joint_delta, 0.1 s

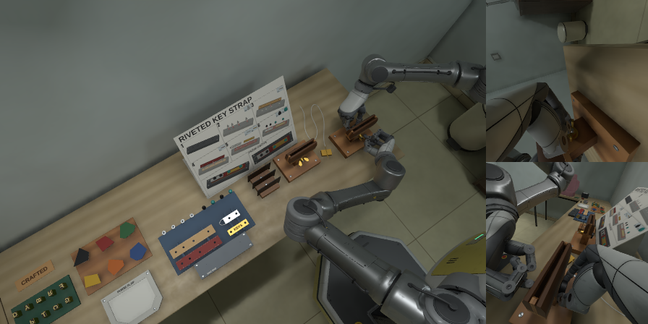R joints 73 42 -73 77 122 -72 -41, 621 -112 72, -38 -7 -92, 0 100 -8, 14, tips 15 27 134, 17 66 135, 7 49 67, -11 47 60. L joints 64 25 -96 111 -8 -59 11, 562 -130 65, 89 -1 -46, 10 98 18, 0, tips 23 -48 87, 18 -54 135, 7 -47 80, -11 -44 71. Torso joints 681. Base. Camera 386 540 1135, 30 -20 -93, -55 -84 0

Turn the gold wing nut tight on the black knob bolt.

R501497500493500496497486t495518495i503484494m500500500r500499500 L494505497494499508502500t500500500i500501500m500501500r500500500 B500500500
